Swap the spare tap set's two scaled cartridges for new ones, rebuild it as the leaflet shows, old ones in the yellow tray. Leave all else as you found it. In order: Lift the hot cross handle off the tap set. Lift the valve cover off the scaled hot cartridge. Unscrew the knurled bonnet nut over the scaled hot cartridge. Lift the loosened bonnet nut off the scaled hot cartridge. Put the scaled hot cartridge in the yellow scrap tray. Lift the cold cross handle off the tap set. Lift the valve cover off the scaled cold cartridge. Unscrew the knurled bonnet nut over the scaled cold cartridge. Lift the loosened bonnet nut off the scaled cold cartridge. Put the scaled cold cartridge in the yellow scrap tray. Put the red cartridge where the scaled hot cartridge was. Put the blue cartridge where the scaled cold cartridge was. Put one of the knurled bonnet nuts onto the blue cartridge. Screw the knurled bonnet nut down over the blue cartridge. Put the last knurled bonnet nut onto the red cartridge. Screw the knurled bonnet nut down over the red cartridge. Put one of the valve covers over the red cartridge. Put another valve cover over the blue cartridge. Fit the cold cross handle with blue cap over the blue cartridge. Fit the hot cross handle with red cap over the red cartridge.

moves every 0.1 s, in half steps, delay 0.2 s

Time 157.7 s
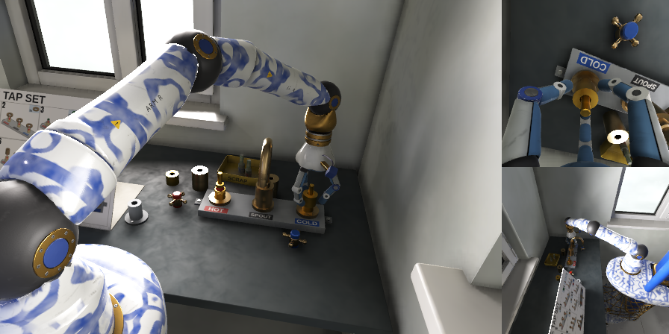C531 R544624422503600492401504510042t500471646i525514646m475515646e477534385

Rt500503500i496498500m504498500
R500500500500498500500t500503500m504498500
Rt500503500i501500500m504498500
R500500500500508500500t500504501i501500500m499500500
R500500500500546500500t500502499i496497498m504497498
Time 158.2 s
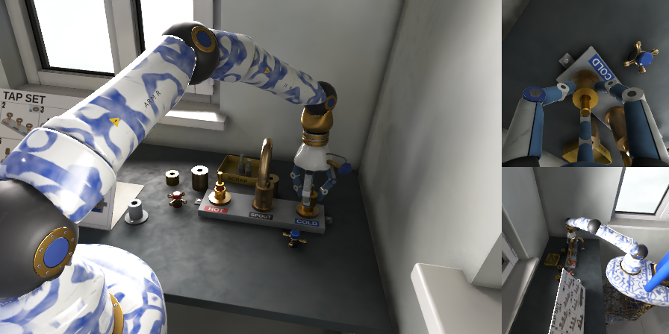C531 R544624422505600493401504484034t500475646i522513647m479512647e477532385

R501500498500586500500t500505498i491495497m508495496
R501500498500604500500t500506497i489495496m510494496
R501500498500606500500t500507497m511494495e506530508
R501500498498606499500t500508497i489495496m512493495
R501500498498608499500
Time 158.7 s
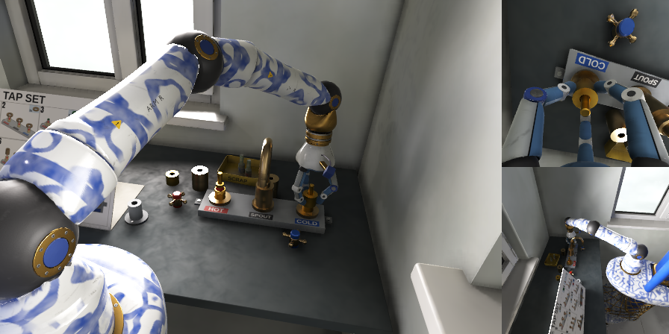C531 R544624422499600492422504563031t500476646i521511646m480512646e478538386

R501500498500606500500t500508497
R501500498500608500500m512492495
R500500497500608500500e500508503
R500500497500606500500
R498500499500608500500
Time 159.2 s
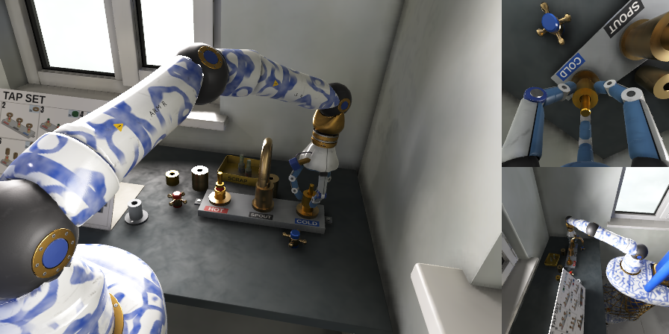C531 R544624422492600496503504600031t500476646i521512646m480512646e480541386

R498500499500606500500e488500505
R498500499498606499500
R498500499498608499500
R498500499500606500500e476500509
R498500499500606500500
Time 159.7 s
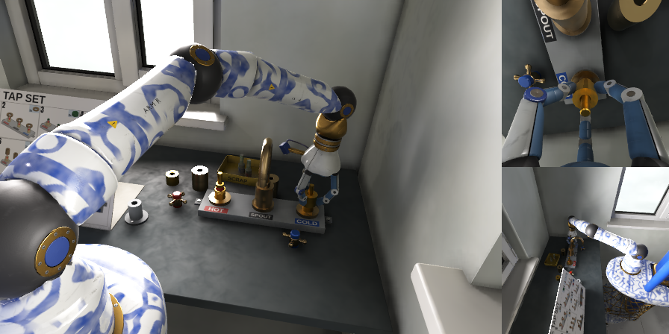C531 R544624421493600504587504549031t500476646i521511646m480512646e477541387

R497500500498606499500
R497500500500606500500e471506512
R497500500500606500500
R497500500498606499500
R497500500498608499500e472510510
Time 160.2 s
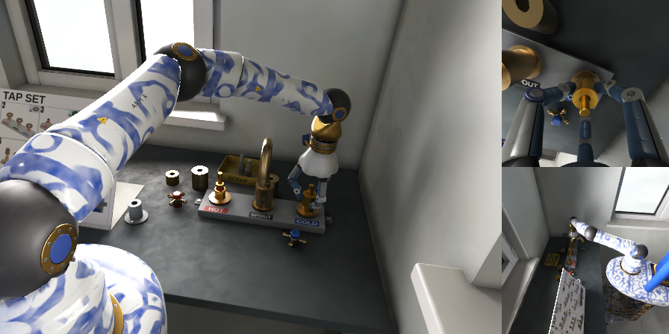C531 R544624421499600509588505452031t500476646i521511646m480512646e470542390

R499500502501608498500
R499500502501608498500i487495495m510490494e477522511
R499500502498608499500
R500500503498606499500t500509496i485499495m508488495
R499498502500600500500i486502496m506484495
